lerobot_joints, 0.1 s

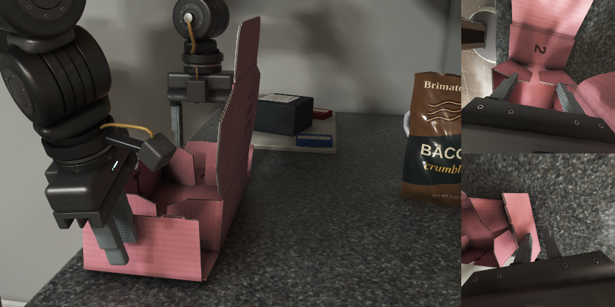R joints 94 42 -114 108 -52 1 -36, 505 -225 66, 6 30 -95, 19 -94 -28, 24. L joints 98 14 -110 108 -70 1 102, 465 104 89, 0 -1 -100, 99 15 0, 79. Torso joints 842. Base. Camera 787 -646 333, -32 89 -31, 94 34 0
{"right_j1.pos": 94.2, "right_j2.pos": 42.2, "right_j3.pos": -113.7, "right_j4.pos": 107.9, "right_j5.pos": -51.9, "right_j6.pos": 1.0, "right_j7.pos": -36.4, "right_grip.pos": 22, "left_j1.pos": 97.8, "left_j2.pos": 14.4, "left_j3.pos": -110.4, "left_j4.pos": 108.5, "left_j5.pos": -69.7, "left_j6.pos": 1.2, "left_j7.pos": 101.5, "left_grip.pos": 72, "t1.pos": 841.8, "forward.pos": 0.0, "left.pos": 0.0, "turn_left.pos": 0.0}

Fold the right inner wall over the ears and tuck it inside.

{"right_j1.pos": 95.7, "right_j2.pos": 41.9, "right_j3.pos": -112.7, "right_j4.pos": 109.0, "right_j5.pos": -50.9, "right_j6.pos": 3.6, "right_j7.pos": -34.7, "right_grip.pos": 49, "left_j1.pos": 96.9, "left_j2.pos": 14.5, "left_j3.pos": -111.0, "left_j4.pos": 107.5, "left_j5.pos": -69.3, "left_j6.pos": 1.0, "left_j7.pos": 100.4, "left_grip.pos": 72, "t1.pos": 842.1, "forward.pos": 0.0, "left.pos": 0.0, "turn_left.pos": 0.0}
